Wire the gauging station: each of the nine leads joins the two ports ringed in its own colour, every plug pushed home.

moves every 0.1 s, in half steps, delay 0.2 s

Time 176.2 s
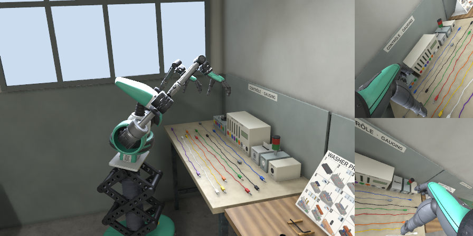C517 R554598674500600500598500481096t515488623i521606624m504606625r487607622l472604602e473599638 L520616777500600501402499518096t515512623i521394624m504394625r487393622l472396602e454629821

hold
Lm500502500
Li498500500m500519499r500511501l500502501
Li496500500m500544485r500542494l502524507
Li495500500m502555462r502563467l506554496
Lm502540457r503550448l507560468
Li498500500m502517470l505538455
Ll501511465
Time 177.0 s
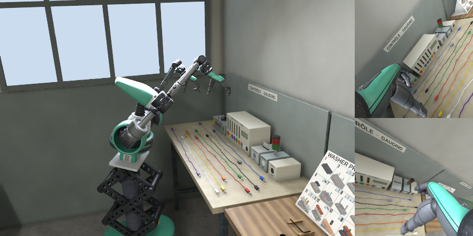C517 R554598674500600500598500481096t515488623i521606624m504606625r487607622l472604602e473599638 L520616777500600501402499518073t515512623i516395624m505453591r489457590l477451597e454629821

Lm500501494l500500486
Lm500500495r500500498l500498495
Rm500498500 Lr500499496l501499497
Ri498500500m500481499r500489501l500498501 Lr500499496
Ri496500500m500456485r500458494l502476507 Lr500500498l500500499
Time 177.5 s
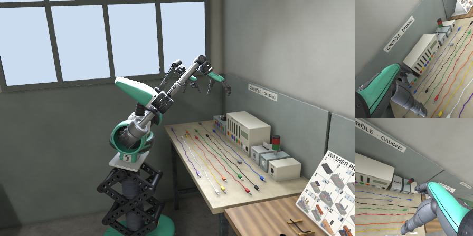C517 R554598674500600500598500481096t515488623i521606624m504606625r487607622l472604602e473599638 L520616777500600501402499518072t515512623i515394624m506457575r490460569l479461561e454629821

Ri495500500m502445462r502437467l506446496 Lr500500499
Rm502460457r503450448l507440468
Ri498500500m502483470l505462455
Rl501489465
Rm500499494l500500486
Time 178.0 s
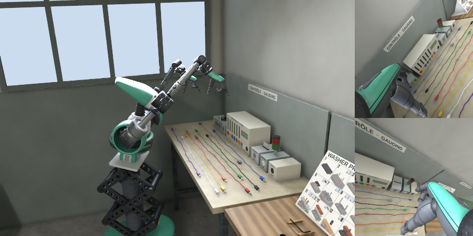C517 R554598674500600500598500481071t515488623i516604624m506544582r490539575l479538576e473599638 L520616777500600501402499518072t515512623i515394624m506457574r490460566l479461560e454629821

Rm500500495r500501495l500501494
R497494500 L497494500
R496484501e497488503 L497484500e490482501
R496470501e494474505 L496472501e484466500
R494456502499500498500e489458509 L494458500500500497500e479450503
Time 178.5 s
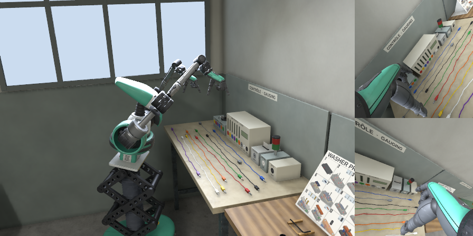C517 R554597674500600500598500481072t515488623i515605624m506544574r490540566l478539560e473598639 L520615777499600501402499518072t515512623i515394624m506457574r490460566l479461560e453627821

R493448501e488454513 L494452500e477440501
R497442500e487450525 L497442500e475430498
R500440500502500499500e488450535 L500440500e476426494
R503452500e489458528 L502450499e482438497
R503462500e492462518 L502462499e486450499
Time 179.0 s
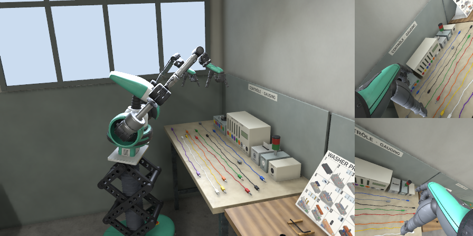C517 R552583674501600500598499481072t515488623i515606624m506543574r490540566l478539560e469586644 L519602777501600501402500518072t515512623i515394624m506457574r490460566l479461560e447610820

R502462499e493462519 L503462500e487452500
R500460500e493462522 L500460500e486450499
R500462500e494464521 L500462500e487452500
R500464500e494464521 L500464500e490454501
R503464500e494466524 L500464500e490454501
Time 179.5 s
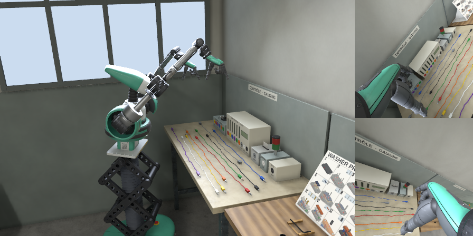C517 R553573674501600500598499481072t515488623i515606624m506543574r490540566l478539560e467577650 L519591777500600501402500518072t515512623i515394624m506457574r490460566l479461560e443597820

R504462499e493466532 L502462499e490452501
R503458500e491466548 L502458499e490446498
R501458502e490464543 L502456499e490446498
R501458502e493460519 L500456500498500501500e492446499
R502456499e494456502 L502456499e493446498
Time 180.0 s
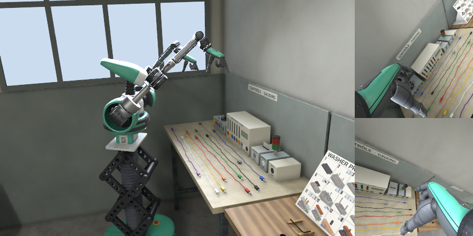C517 R553563674501600500598499481072t515488623i515606624m506543574r490540566l478539560e465568659 L520581777500600501402500518072t515512623i515394624m506457574r490460566l479461560e440584820

R500456497e494454500 L503460497e493450501
R496462498e496456493 L503468497e494458502
R496472501e496470493 L503480500e497472503
hold
hold
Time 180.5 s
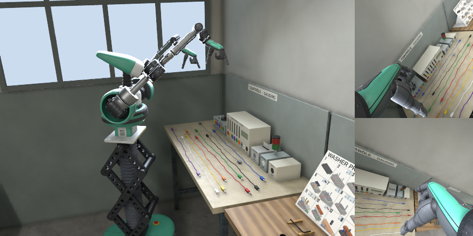C517 R552553674501600500598499481072t515488623i515606624m506543574r490540566l478539560e464557659 L520572776500600500402500518072t515512623i515394624m506457574r490460566l479461560e439572820

L500500500
hold
hold
hold
R501500502
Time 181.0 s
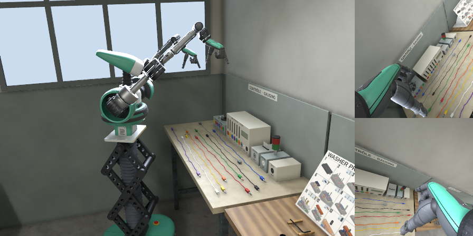C517 R553553674501600500598499481072t515488623i515606624m506543574r490540566l478539560e464557659 L520572776500600500402500518072t515512623i515394624m506457574r490460566l479461560e439572820

R508508506506500500500
R516520515514498501500e509508489
R525530523523498502500e514512480
R530538529530498504500e519518479
R534546537538500504500e524522476
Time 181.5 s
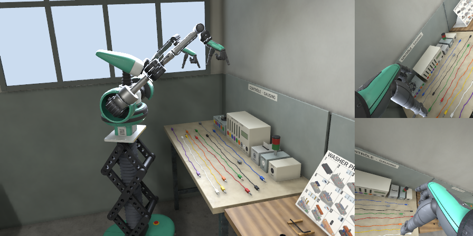C517 R555556677501600506598500482072t515488623i515606624m506543574r490540566l478539560e465558659 L520572777500600500402500518072t515512623i515394624m506457574r490460566l479461560e439572820

R538552547545502506500e526530472
R540556553553502510500e528540471
R538552557563504512500e531540465
R538550557573508517500e531550460
R537544552579514521500
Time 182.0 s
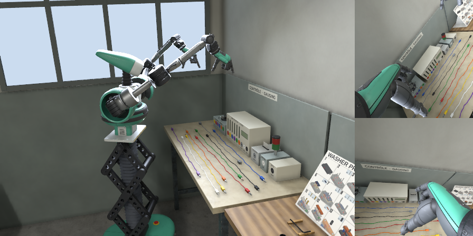C517 R565570692495587549598515484072t515488623i515606624m506543574r490540566l478539560e472567651 L520572777500600500402500518072t515512623i515394624m506457574r490460566l479461560e439572820

R536530551589518529500
R533516551599520536500
R529490552612522541500
R522458547621520549500
R514434535625516556500e512576468
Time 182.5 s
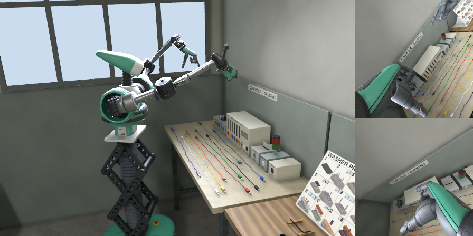C517 R574574708492521597587550497072t515488623i515606624m506543574r490540566l478539560e480585639 L520572776500600500402500518072t515512623i515394624m506457574r490460566l479461560e439572820

R510424518626514563500e505572469
R511428491625510572500e502574472
R514442464627502580500e499574477
R523470441630496589500e496574480
R530500424631492596500
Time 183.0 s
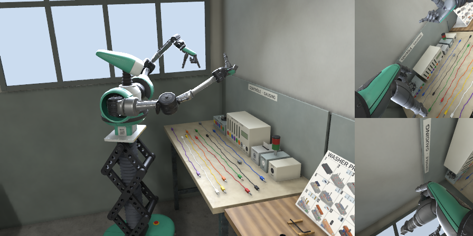C517 R579553708522425562552563558072t515488623i515606624m506543574r490540566l478539560e481603632 L520572777500600500402500518072t515512623i515394624m506457574r490460566l479461560e439572820

R529538417631488603500
R524574418630484607500
R516606423628482609500
R506632418627486607500e469582476
R495648399624494601500e461582470
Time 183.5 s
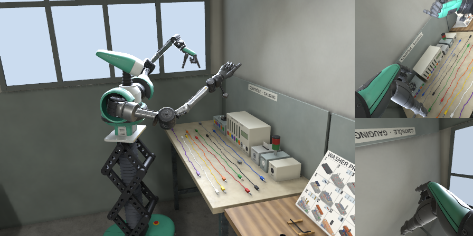C517 R587563687583446487515499599072t515488623i515606624m506543574r490540566l478539560e479619628 L520572777500600500402500518072t515512623i515394624m506457574r490460566l479461560e439572820

R485650376619506592500e452578462
R474644356612518580500e443572459
R461638348605528570500e439566457
R449630349599536560500e434560457
R435622355593542552500e429554458
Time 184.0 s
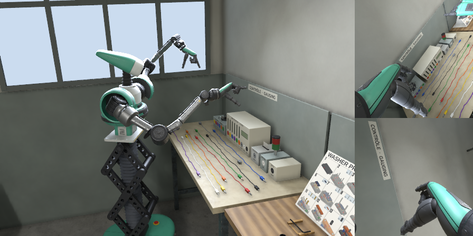C517 R583608652583552483554429545072t515488623i515606624m506543574r490540566l478539560e464642617 L520572776500600500402500518072t515512623i515394624m506457574r490460566l479461560e439572820

R428614361585546546500e425548459
R422608370578548538500e421542460
R418602378569550531500e418536463
R415592386559552526500e416528464
R413578396551552519500e419520467
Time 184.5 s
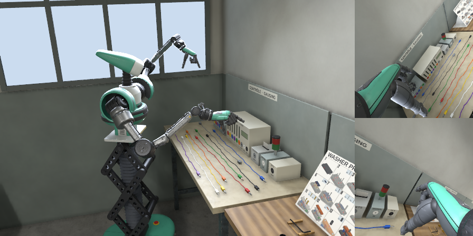C517 R563638619556582510580450467072t515488623i515606624m506543574r490540566l478539560e444654606 L520572776500600500402500518072t515512623i515394624m506457574r490460566l479461560e439572820

R416564406544550515500e423514469
R421552418537546513500e428506472
R426542429533542511500e437500476
R431532438526540509500e444496477
R439526447522536507500e450494479
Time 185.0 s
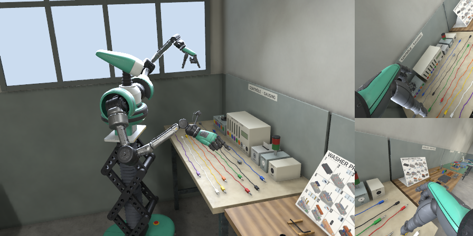C517 R543654598552583520562479425072t515488623i515606624m506543574r490540566l478539560e427658600 L520572776500600500402500518072t515512623i515394624m506457574r490460566l479461560e439572820

R448518455517532504500e457492484
R456512464514528504500e464490486
R462510472510522502500e471492488
R470508478508516501500e478494490
R480504486506512500500e483494493
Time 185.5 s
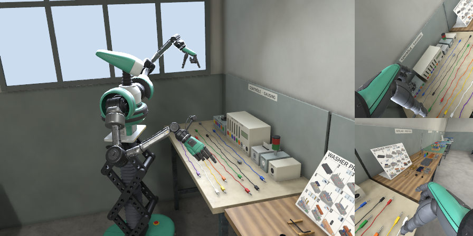C517 R527660586555581519537497407072t515488623i515606624m506543574r490540566l478539560e413656595 L520572776500600500402500518072t515512623i515394624m506457574r490460566l479461560e439572820

R489500491504508502500
R496500495
hold
hold
R488506513
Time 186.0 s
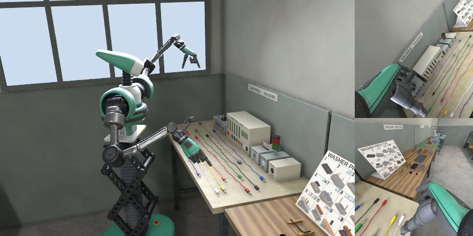C517 R524660583556581519531501405072t515488623i515606624m506543574r490540566l478539560e411655594 L520572776500600500402500518072t515512623i515394624m506457574r490460566l479461560e439572820

R474514528500504500500
R458524547499510498500
R448528559499514498500
R440534568500518500500e455524531
R434538573501520502500e456522535
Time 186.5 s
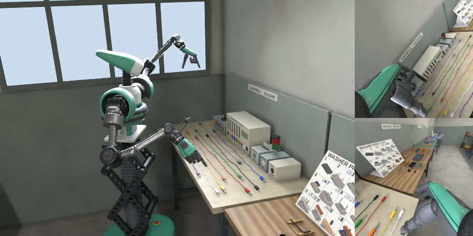C517 R517664592557581515525500403072t515488623i515606624m506543574r490540566l478539560e404659598 L520572776500600500402500518072t515512623i515394624m506457574r490460566l479461560e439572820

R433540576501522502500e457522539
R433538576500522500500e460520542
R433540576500520500500e461520544
R432540577500520500500e464518544
R433540576500522500500e467516544
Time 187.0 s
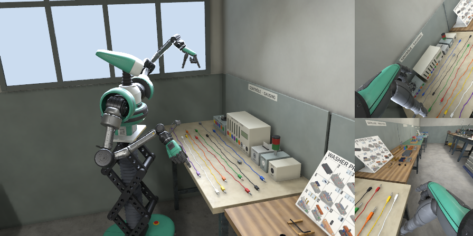C517 R500674610560580504507500400072t515488623i515606624m506543574r490540566l478539560e393664608 L520572776500600500402500518072t515512623i515394624m506457574r490460566l479461560e439572820

R433540576500522500500e470512547
R435540575501520502500e471512549
R437538573501520502500e464512563
R443534565500518500500e456512580
R452528555500514500500e451504587
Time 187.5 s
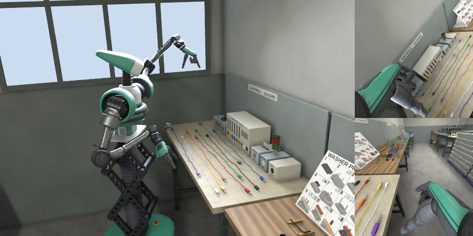C517 R483684629559580493488500401072t515488623i515606624m506543574r490540566l478539560e384668621 L520572776500600500402500518072t515512623i515394624m506457574r490460566l479461560e439572820

R463524543501508502500e462498560
R474516531
R486510515500502500500
R495504504
hold
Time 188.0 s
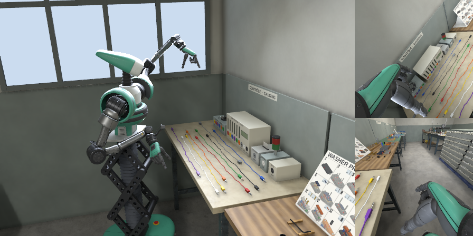C517 R474689639559580488481500402072t515488623i515606624m506543574r490540566l478539560e376668634 L520572777500600500402500518072t515512623i515394624m506457574r490460566l479461560e439572820

hold
B500499499
B504493493
B511482482
L503498492501500502500 B519469468
B524458457
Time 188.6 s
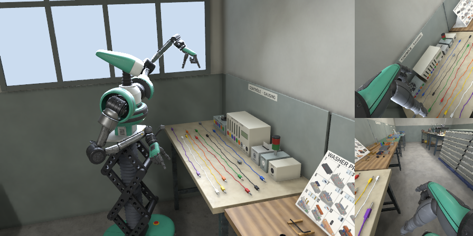C517 R473689637559580487479499402072t515488623i515606624m506543574r490540566l478539560e375668631 L521572775500600500402500519072t515512623i515394624m506457574r490460566l479461560e443572816

B528450449
B530446446
B529446446
B526451450
B522460458
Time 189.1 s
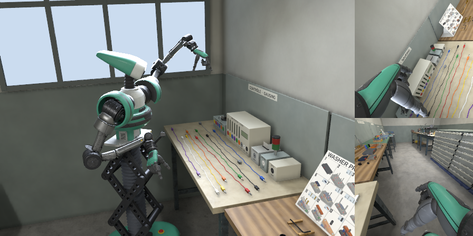C517 R470690601555580478463500407072t515488623i515606624m506543574r490540566l478539560e372668612 L541572728499600501407499535072t515512623i515394624m506457574r490460566l479461560e471572781

B517471470
B510484483
R501496510 B506493491
B509492489
B518483479
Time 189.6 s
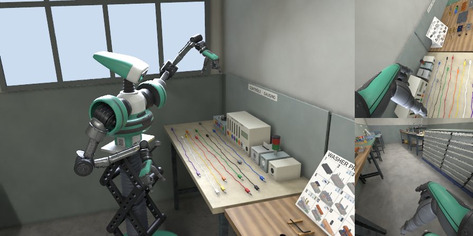C517 R464690577553580472453501412072t515488623i515606624m506543574r490540566l478539560e368668601 L548572694499600501411499546072t515512623i515394624m506457574r490460566l479461560e483571761

B528473467
B536466458
B541460452
B543458450
B542459451
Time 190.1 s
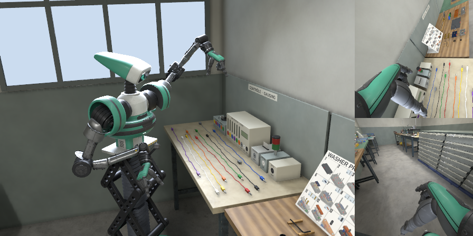C517 R461689559549580466444500417072t515488623i515606624m506543574r490540566l478539560e368668590 L557572667500600500416499555072t515512623i515394624m506457574r490460566l479461560e501572734

B538464454
B531469461
B524477470
B515485482
hold
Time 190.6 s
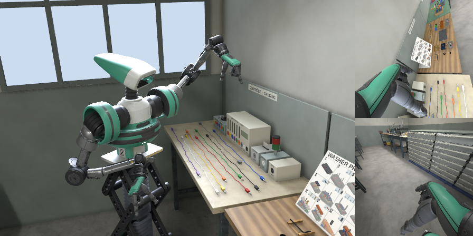C517 R453690529544580460432500427072t515488623i515606624m506543574r490540566l478539560e367668576 L565572622499600501426499567072t515512623i515394624m506457574r490460566l479461560e518572702

hold
hold
hold
hold
hold
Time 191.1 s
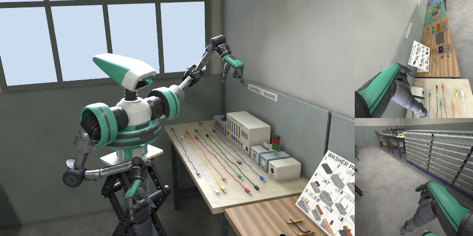C517 R451689525543580458430500429072t515488623i515606624m506543574r490540566l478539560e366668574 L565572615500600500428500569072t515512623i515394624m506457574r490460566l479461560e521572694

hold
hold
hold
hold
hold
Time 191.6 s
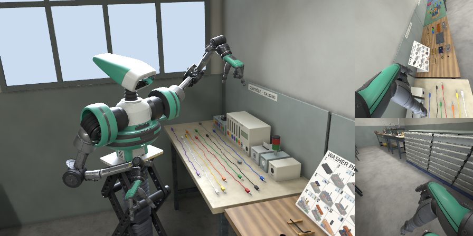C517 R451690524543580458430500429072t515488623i515606624m506543574r490540566l478539560e366668573 L565572613500600501428499569072t515512623i515394624m506457574r490460566l479461560e521572694

L502502496
L505508493498502501500
L512518490494504505500e519522497
L522530486490506506500e530540495
L532544483487506509500e536556496
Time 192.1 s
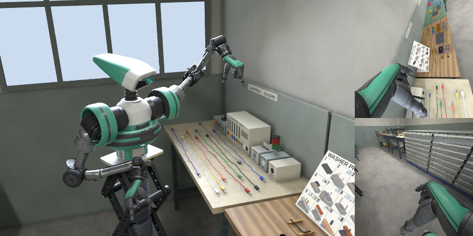C517 R451690524543580458430500429072t515488623i515606624m506543574r490540566l478539560e366668573 L566573612499600500428499570072t515512623i515394624m506457574r490460566l479461560e522573694

L540558479484506512500e539568493
L545568482478504514500e536584496
L549580489475500517500e528600499
L552590500473496518500e517612501
L554600514473490518500e504618505
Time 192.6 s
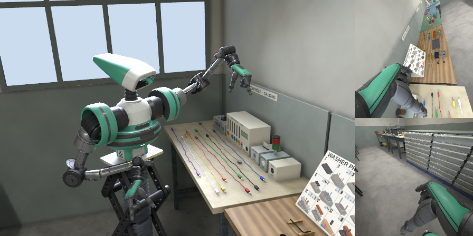C517 R451690524543580458430500429072t515488623i515606624m506543574r490540566l478539560e366668573 L575587607489598485432503573072t515512623i515394624m506457574r490460566l479461560e531592693

L555608527473484518500e487620509
L554616544476478518500e468616515
L547618557479474518500e453608516
L537618571483472517500e442596518
L528612579486470515500e435582519
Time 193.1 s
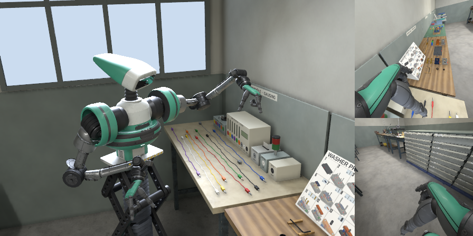C517 R451690524543580458430500429072t515488623i515606624m506543574r490540566l478539560e366668573 L588614613477589461422507562072t515512623i515394624m506457574r490460566l479461560e526622695

L520604581492470512500e432566519
L511590577495472510500e437552515
L504574568497476508500e445538513
L502556554500482506500e458524510
L500534534501488504500
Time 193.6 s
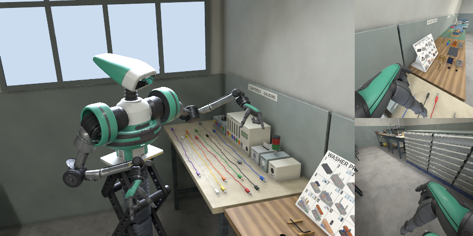C517 R451689524543580458430500429072t515488623i515606624m506543574r490540566l478539560e366668573 L593641632479581446408503540072t515512623i515394624m506457574r490460566l479461560e510639700

L499514514
hold
L500498500
hold
hold
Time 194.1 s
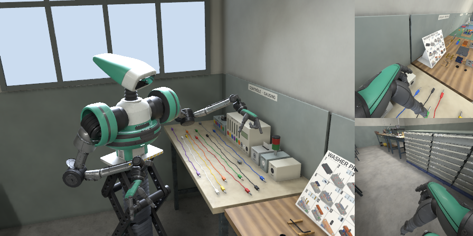C517 R451689524543580458430500429072t515488623i515606624m506543574r490540566l478539560e366668573 L593647638481581444406500533072t515512623i515394624m506457574r490460566l479461560e506641700

hold
L500514497t500496501i500503501
L503530495500498500500t500491502i500509502
L505542493500492500500t500489501i500511501
L503546492500488500500t500487500i500512500
L502546490500486500500t500490500i500511500
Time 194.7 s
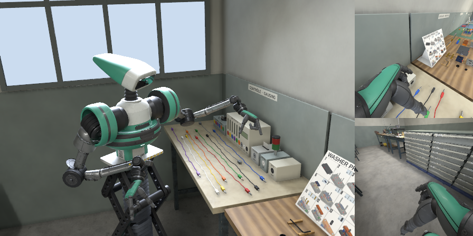C517 R451689524543580458430500429072t515488623i515606624m506543574r490540566l478539560e366668573 L594651638481581444405500532062t515506625i515401626m506457574r490460566l479461560e505642700

L502546490500484500500t500489500i500512500
L503548492502484499500t500487500i500513500
L503548492502484499500t500489500i500512500
L503548492500484500500t500490500i500512500e482510500
L503548492500484500500t500491500i500510500
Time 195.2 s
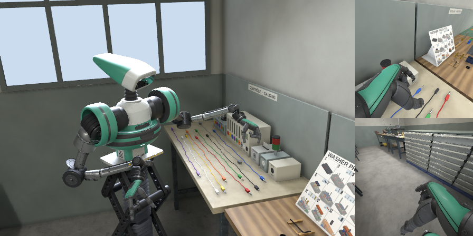C517 R451689524543580458430500429072t515488623i515606624m506543574r490540566l478539560e366668573 L595663635489581443402500519033t515487625i515421625m506457574r490460566l479461560e500647699

L502548493500484500500t500491500i500505500
L503548492500484500500t500496499i500506499
L503546492500482500500t502478493i503524492m500500498r500500498l500500498
L503546492502482499500t500499500i500501500m500499500r499500500l501500500
L505546490502484499500t501485496i502512496m500500499r500500498l500500499
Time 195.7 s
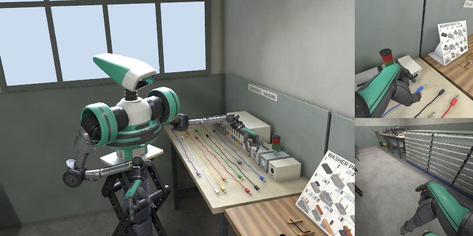C517 R451689524543580458430500429072t515488623i515606624m506543574r490540566l478539560e366668573 L596676633497581442400500505014t515475624i516434625m506457574r490460566l479461560e496651697

L506548492500484500500t499509503i498487504m500500501r500500501l500500501
L509548492500484500500i498491502
L509548492501484502500
L511546491501486502500
L513546491500490500500
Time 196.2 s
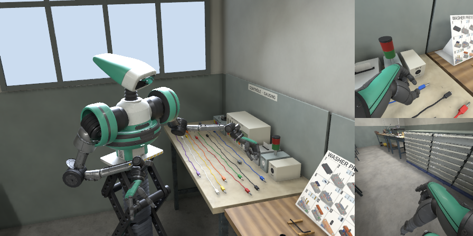C517 R451689524543580458430500429072t515488623i515606624m506543574r490540566l478539560e366668573 L598688631506581442400501491011t515472624i515435625m506456574r490460566l478461560e494656693

L519544491502494499500
L521542490
L519532491
L516524494
L509512498
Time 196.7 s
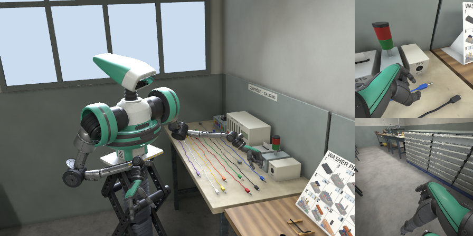C517 R451689524543580458430500429072t515488623i515606624m506543574r490540566l478539560e366668573 L602700628509582443401500485014t515474625i515433625m506456574r490460566l478461560e496660687

hold
hold
L503508492500496500500
L507518481499494498500
L509526474497494500500
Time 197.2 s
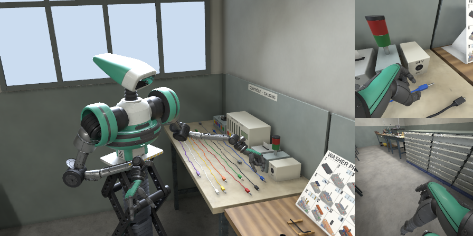C517 R451689524543580458430500429072t515488623i515606624m506543574r490540566l478539560e366668573 L604702628510582443401501484014t515474625i515433625m506456574r490460566l478461560e497661686

L508528472500494500500
L506526479
L502518487500498500500
L500510497
hold
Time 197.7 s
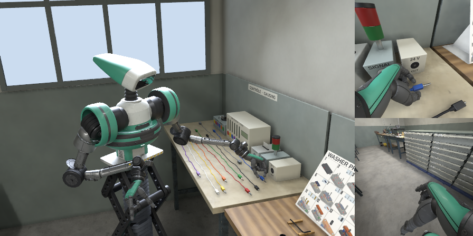C517 R451690524543580458430500429072t515488623i515606624m506543574r490540566l478539560e366668573 L606709622512582443402501480014t515474625i515433625m506456574r490460566l478461560e498664679

hold
Lt500495500i500502500
Lt500493500i500504500
Li500504500
Lt499495500i500505500
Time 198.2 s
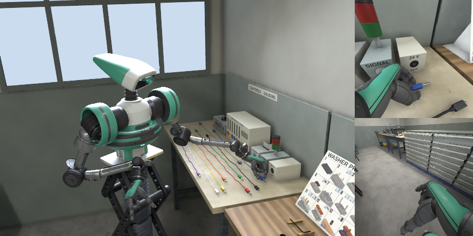C517 R451689524543580458430500429072t515488623i515606624m506543574r490540566l478539560e366668573 L606709622512581443402501480009t515470625i515435625m506456574r490460566l478461560e498665679

Lt500495500i501505500
Lt500495500i501505500
Lt500498499i500501499
Lt500490496i501510496m500500499r500500498l500500499
Lt502480492i503519492m500500497r500500497l501500497
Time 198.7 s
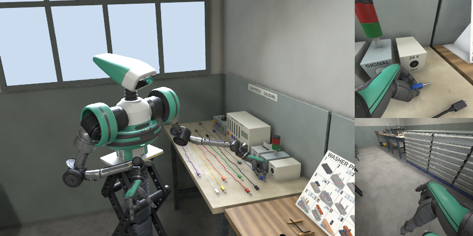C517 R451689524543580458430500429072t515488623i515606624m506543574r490540566l478539560e366668573 L605709622512581443402501480002t515465625i516439626m506456574r490460566l478461560e498665679

Lt503475489i505524490r500500497
Lt503476490m500500497r500500497l501499497
Lm500500497r500500497
Lm500500497r500500497l500500498
Lm500500497r500500497l500500498
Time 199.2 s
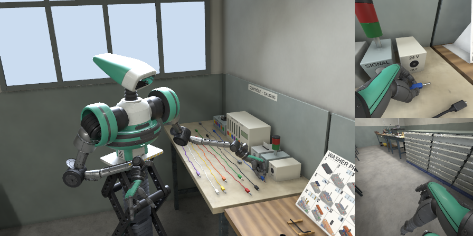C517 R451689524543580458430500429072t515488623i515606624m506543574r490540566l478539560e366668573 L606709622512581443402501480000t515464624i516441625m506456570r490460561l479460556e498665679

hold
L500496500m500500497r500499497l500499498
L499484498
L493468498m500500497l500499498
L475452495500496500500
L455442494500490500500m500499498r500499499
